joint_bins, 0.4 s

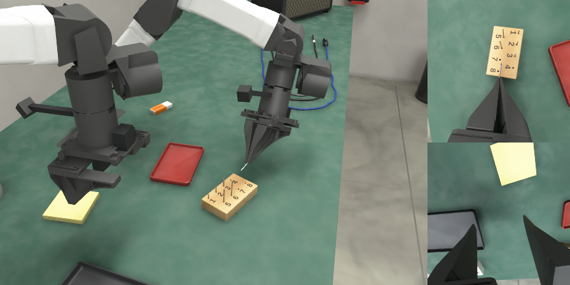R joints 52 32 65 84 92 46, 270 13 114, 2 -3 -100, -10 99 -3, 75. L joints -8 43 68 75 59 58, 480 236 68, -2 -53 -85, -93 32 -18, 1. Camera 632 -357 523, -29 77 -57, 93 36 1

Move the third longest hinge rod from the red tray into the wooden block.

128 128 128 128 128 128 255 137 110 140 111 148 99 0
